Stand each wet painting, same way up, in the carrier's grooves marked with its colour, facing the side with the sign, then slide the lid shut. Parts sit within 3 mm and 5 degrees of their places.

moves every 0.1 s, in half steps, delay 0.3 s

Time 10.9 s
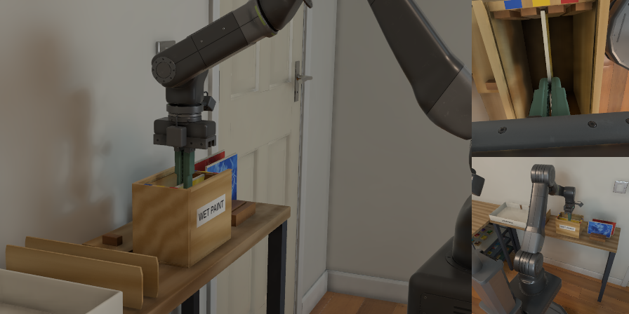C512 R476586588500600501592501462003e540473549

R502496499
R502484499
R503468501
R502448503
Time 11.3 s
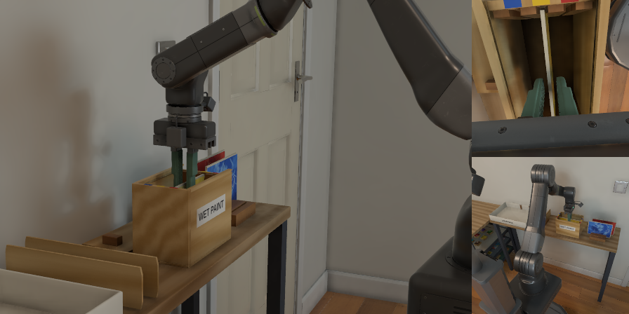C512 R476587588500600501592500462016e540473549

R505438507
R511448519
R520468540
R531490569
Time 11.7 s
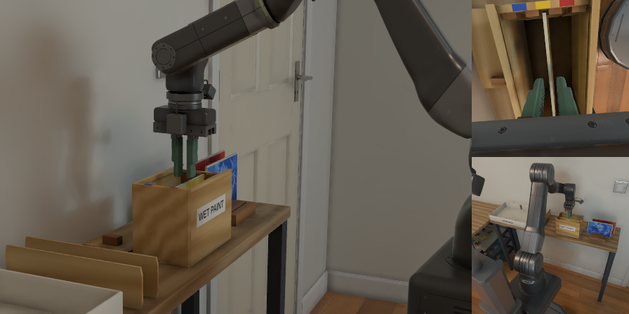C512 R476577588500600501592501462016e544470548

R540500594
R546508609
R546510612499498498500
R540512614
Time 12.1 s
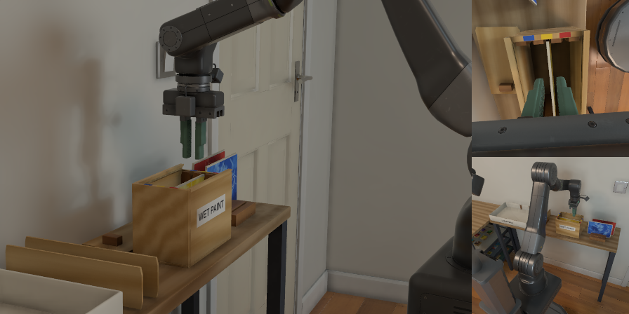C512 R482574602500600501592501462016e547469554

R532514614
R526516611
R519516601
R512512577
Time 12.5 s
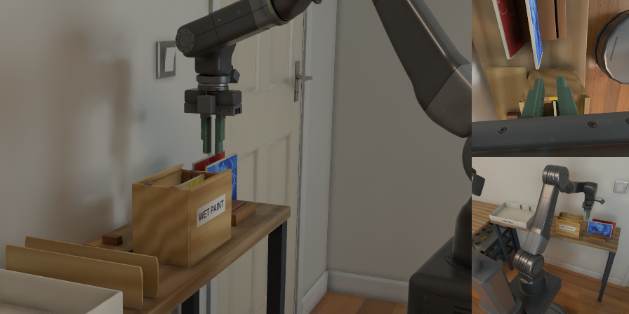C512 R490576626500600500593500463016e547475567

R508508550
R505502521
R503498505
hold
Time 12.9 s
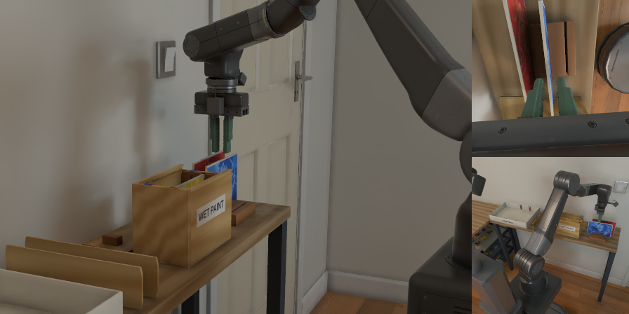C512 R492579643501600500593499463016e545482578

hold
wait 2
R501498497
R499498496
hold
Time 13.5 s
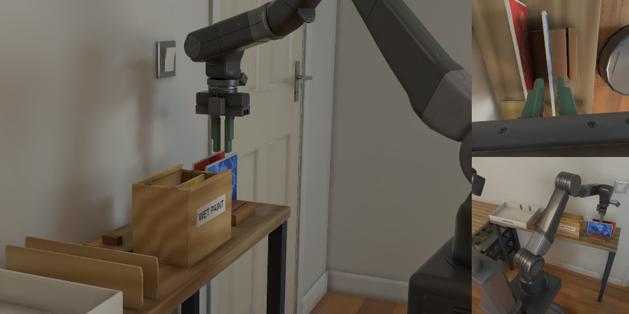C512 R493579644501600500593500463016e546482578

hold
hold
R501514502
R501528502
R503532501497500499500
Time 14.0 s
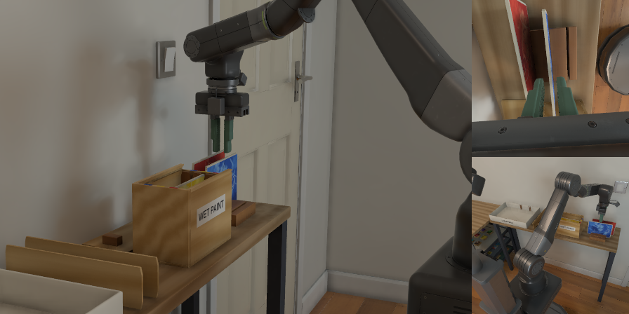C512 R492579644501600500593500463016e545482578

R503526498
R502514499500500500500
hold
hold
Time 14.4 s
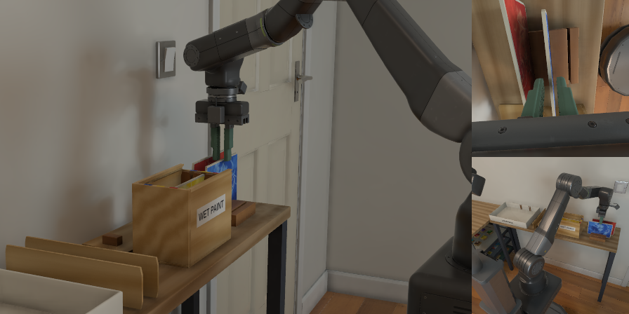C512 R493586644501600499593499463016e544485580

hold
R501498497500500500484
hold
hold
R502498499
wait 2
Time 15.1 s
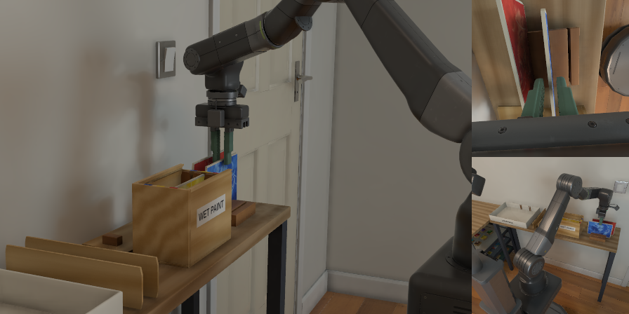C512 R493586644501600499593499463016e544485580

R502490499
R502474499
R501454497
R501436497
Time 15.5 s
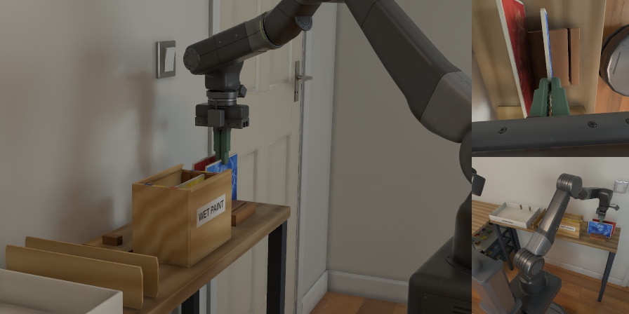C512 R493586644501600499593499463003e544485580

R498416494
R496396488
R493384476501500502500
R488384462
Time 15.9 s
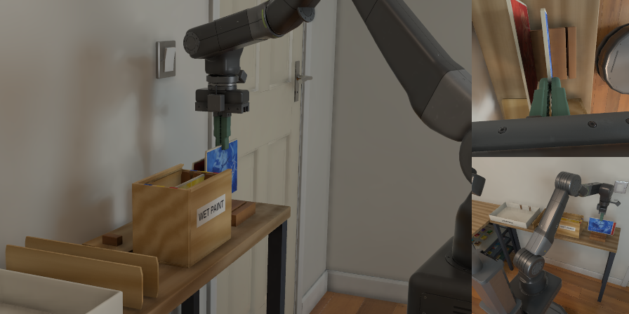C512 R493576644501600499593499463003e546482578

R480398443
R474416423
R467440403
R462464392
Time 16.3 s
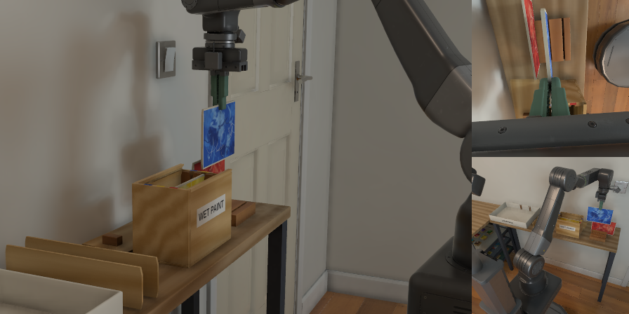C512 R490552638500600500593500463003e550475572

R457490389
R453510389501502502500
R452522392
R455524400
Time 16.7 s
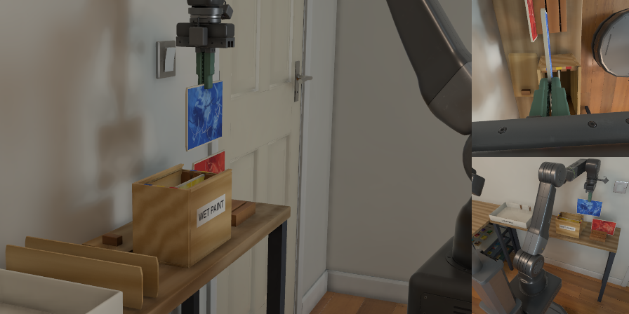C512 R481542615500600500593500463003e552467557

R463522419498500501500
R473516443
R484508467
R495502486
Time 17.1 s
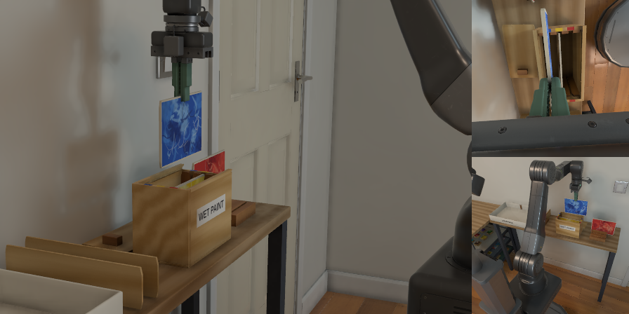C512 R472547594500600501592500462003e549466548

hold
hold
hold
hold
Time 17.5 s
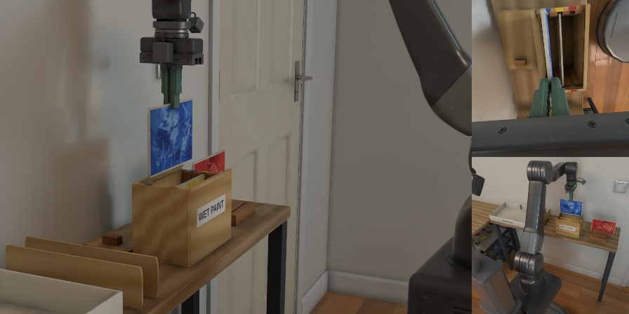C512 R469548590500600500592500462003e548466546

R503498501
R504498502
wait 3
R502508499
R501520497
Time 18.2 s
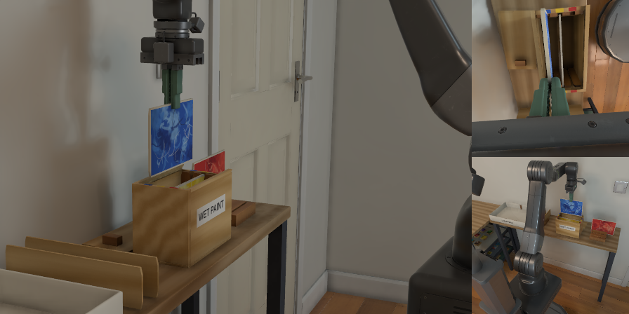C512 R470548590500600500592500462003e548466547

R501528497
R502530499
R503532501
R503534501
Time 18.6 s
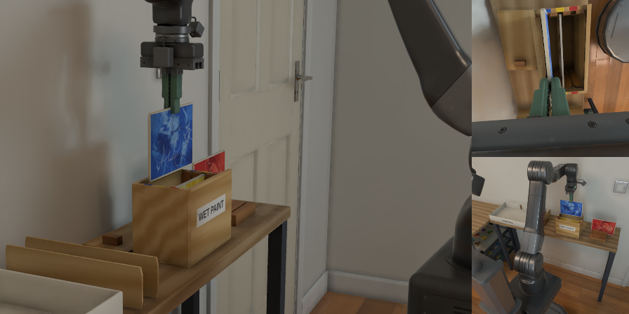C512 R469552590500600500592500462003e547467547

R503546498
R502558499500500500500
R502568499
R503572501
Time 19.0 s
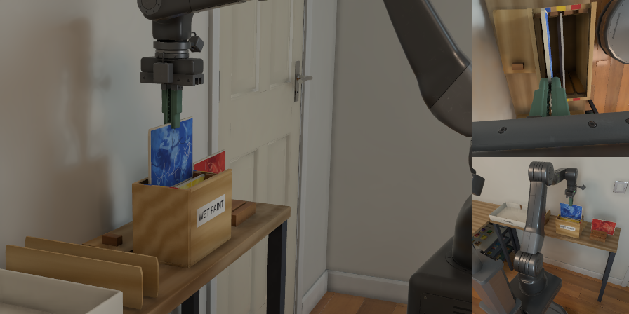C512 R469560590500600500592500462003e545469548

R503572501
R503570501
R502556499
R502540499
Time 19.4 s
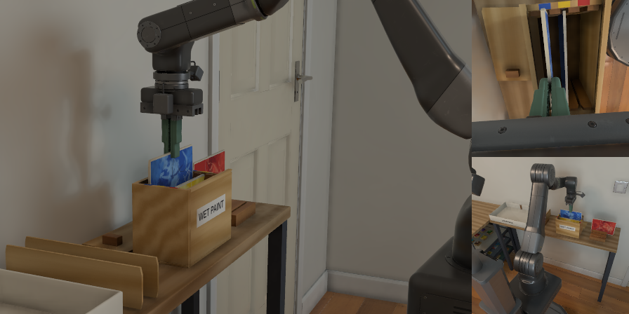C512 R469576590500600500592500462003e540473549

R503524498
R503516501
R502506499
hold
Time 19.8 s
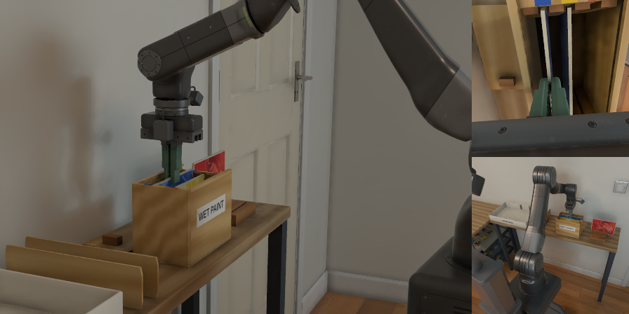C512 R469586590500600500592500462003e537476550

hold
R502500499500500500513
hold
hold
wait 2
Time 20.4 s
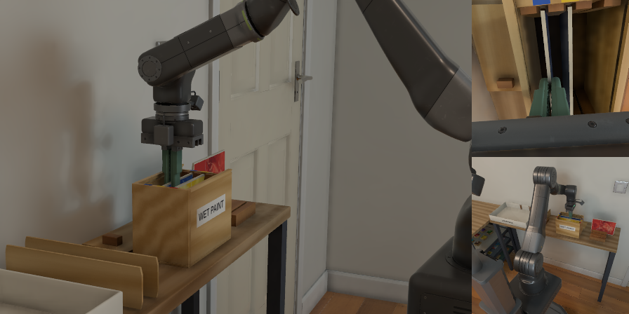C512 R470586590500600500592500462003e536477551

hold
R503490501
R503478501
R501458502
R502438503
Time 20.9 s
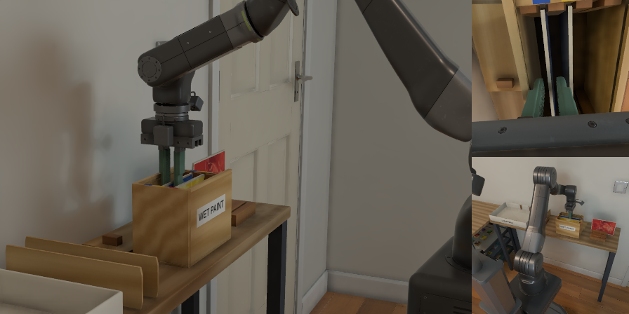C512 R469587590500600500592500462016e536477550

R504428512
R505428528
R506444554
R508464582
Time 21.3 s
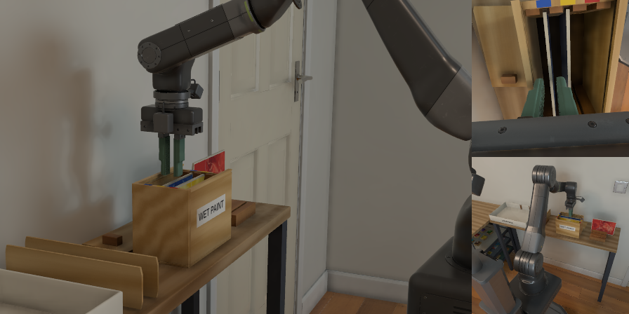C512 R469577591500600500592500462016e541473550

R509484601
R509494611
R512504613
R520514610502498499500
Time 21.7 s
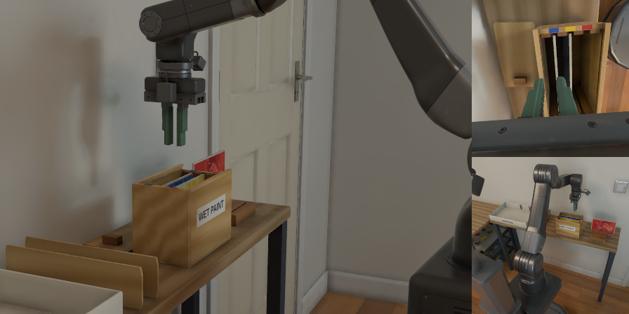C512 R470567601500600500592500462016e542473554

R530526606
R539534602
R546538595
R546538585
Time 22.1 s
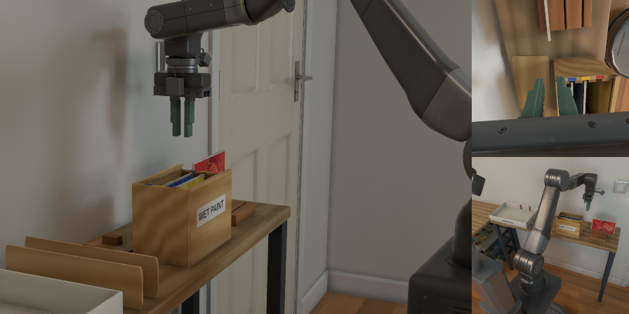C512 R473568625500600500593500462016e539481567

R538534569
R529524548
R515512526
R508504509
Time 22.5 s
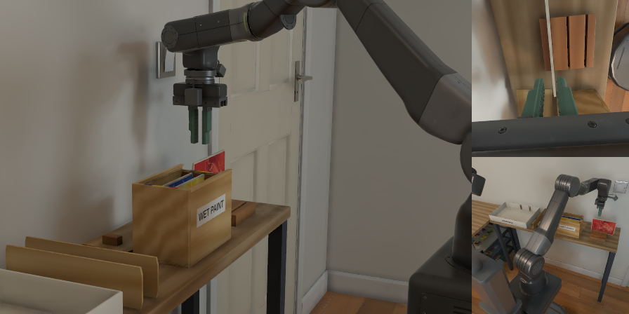C512 R483577647501600500593499463016e540490581

hold
hold
hold
hold
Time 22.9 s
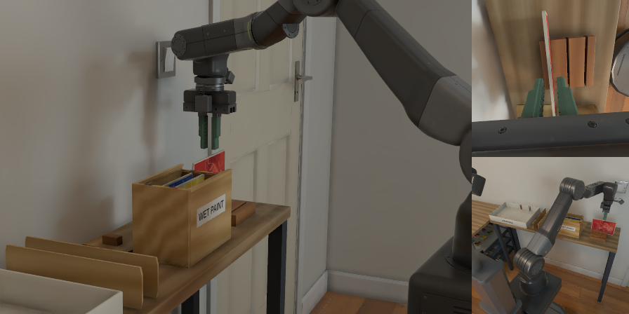C512 R485579653500600500593500463016e540492584

R501498497
R499498496
hold
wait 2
R502512499
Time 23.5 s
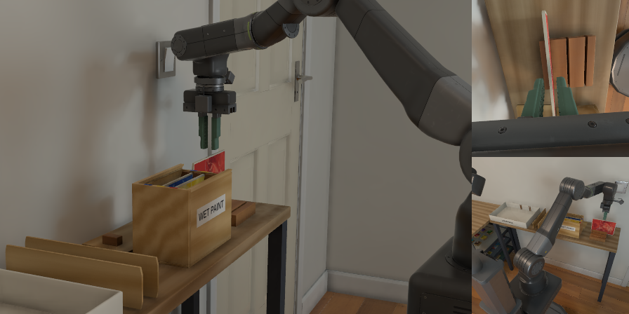C512 R485579652500600500593500463016e540491584

R502526499499500503500
R502532499
R502526499
R501514497
R501504497
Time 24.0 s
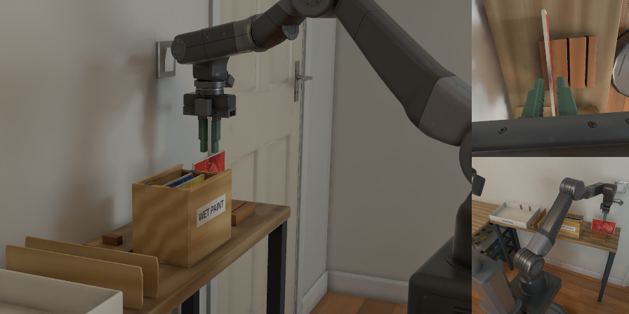C512 R485583652500600500593500463016e540493584

hold
hold
R502498499500500500484
hold
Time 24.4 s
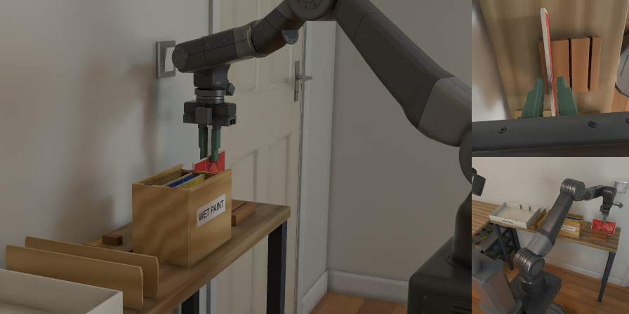C512 R485586652499600500593501463016e539493585

hold
hold
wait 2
R502496499
R502482499
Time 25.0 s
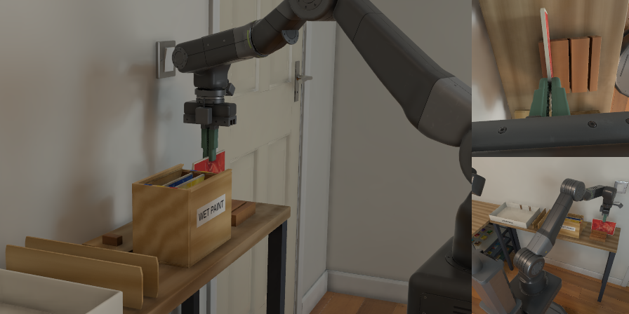C512 R485586652499600500593500463003e539493585

R501464497
R501440494
R502422492
R499400481
R496388466
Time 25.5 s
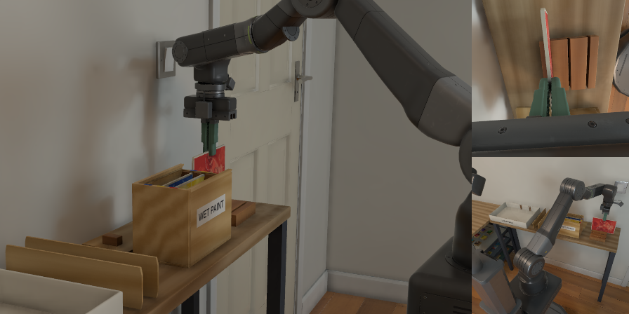C512 R485580652499600500593501463003e541491584

R496386445
R495396426
R497416407
R497436393
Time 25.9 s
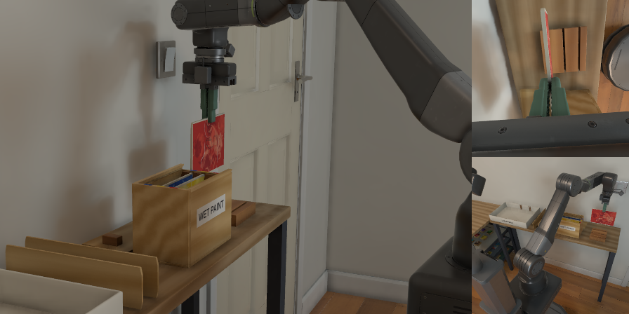C512 R485560648499600500593501463003e544485579

R499462382
R501484375
R503504374499502498500
R498514375
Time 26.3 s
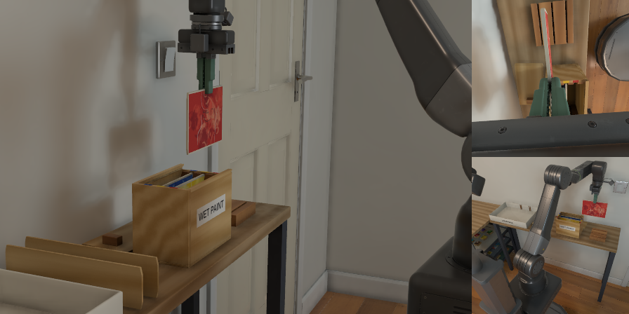C512 R484544624499600500593501463003e551469562

R493516381
R491514389
R494512417
R496508445
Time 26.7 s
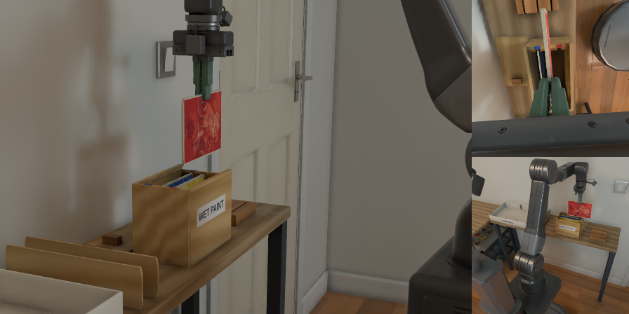C512 R483546598500600500592500462003e557462548

R497502475
hold
R503498501
hold
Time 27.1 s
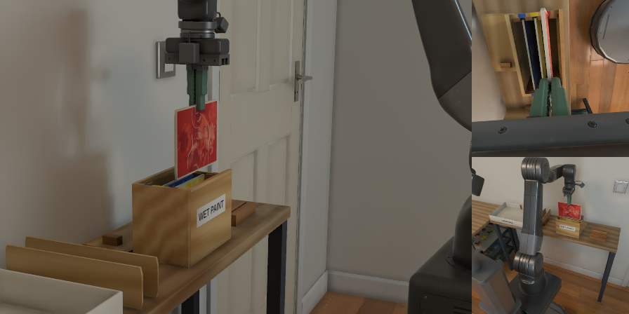C512 R481548585500600500592500462003e558460543

hold
hold
R503498501
hold
R503498501
R503498501
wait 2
R502510499
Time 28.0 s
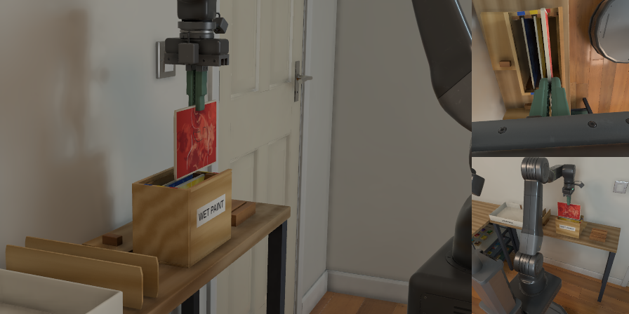C512 R481548585500600500592500462003e558460543

R502522499
R502528499
R503530501
R504530499
R502532499
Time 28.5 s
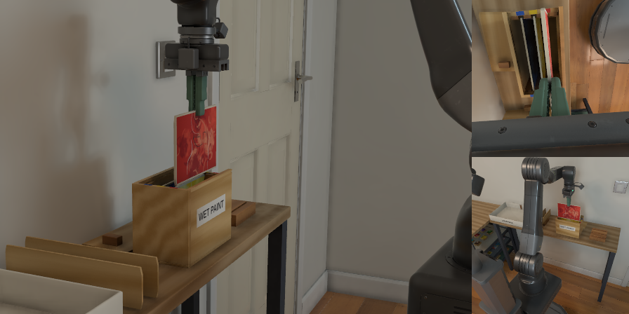C512 R481551585500600500592500462003e558460543

R502544499
R502558499
R503568501
R503572501
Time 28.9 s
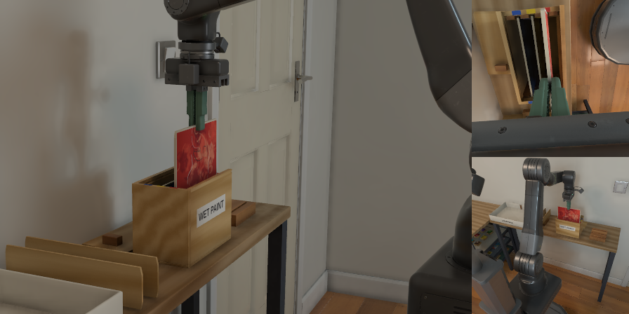C512 R481558585500600500592500462003e556461544

R503574501
R502568499
R503556498
R502540499
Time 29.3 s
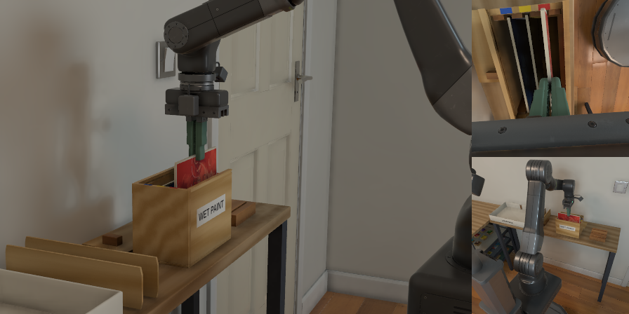C512 R481576585500600500592500462003e548466546

R502524499
R502514499
R503506501
hold
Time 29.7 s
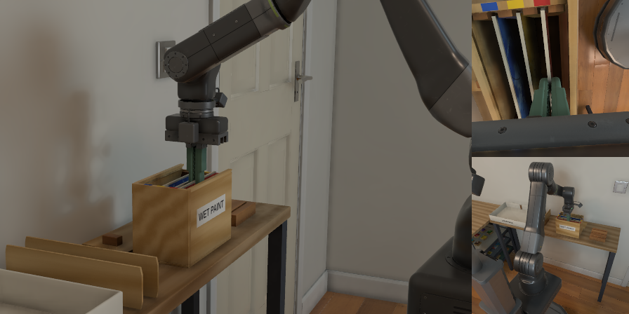C512 R481585585500600500592500462003e544469547

hold
R502498499
R502498499500500500513
hold
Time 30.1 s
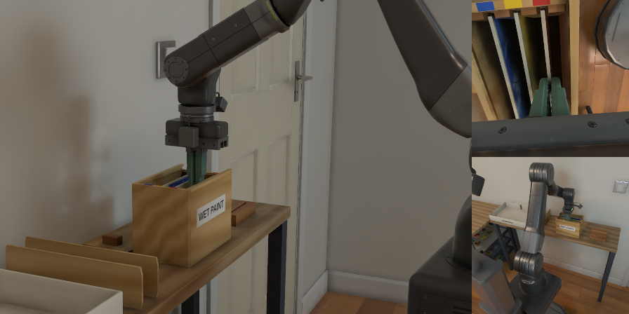C512 R482586585500600500592500462003e544470548

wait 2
R502496499
R502484499
R502468499
R502446499
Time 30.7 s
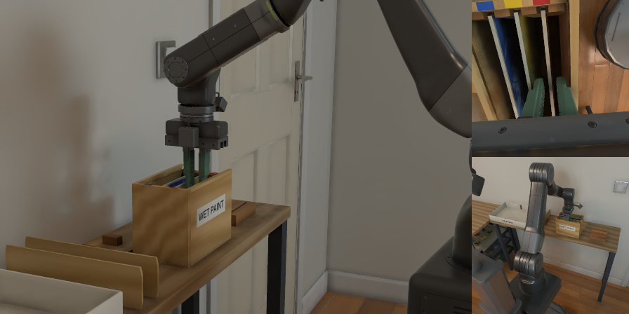C512 R482586585500600500592500462016e544470548

R497434499
R482448503
R462472505
R431490513500502500500
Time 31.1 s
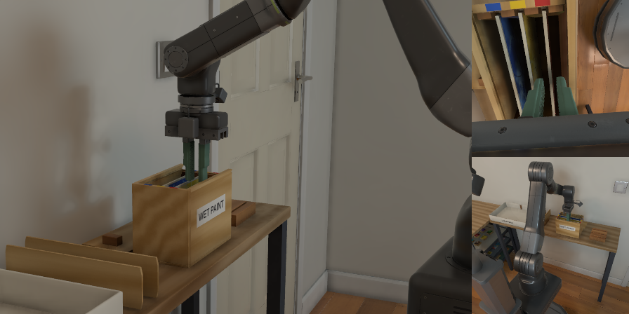C512 R481578585500600500592500462016e548466546

R407500523500504500500
R393518525500506500500
R391536522501506502500
R403562511501506502500
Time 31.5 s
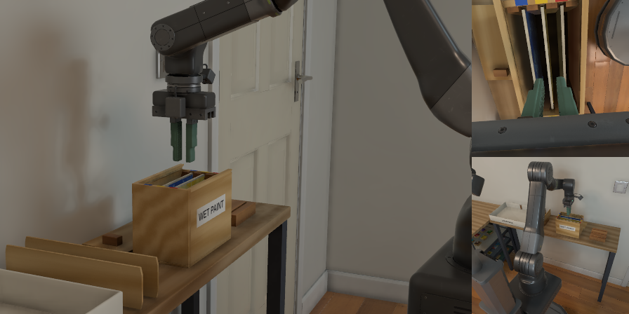C512 R470573587500600500592500461016e540473548

R418584501501504502500
R438600494501504502500
R457600494501504502500
R479580495
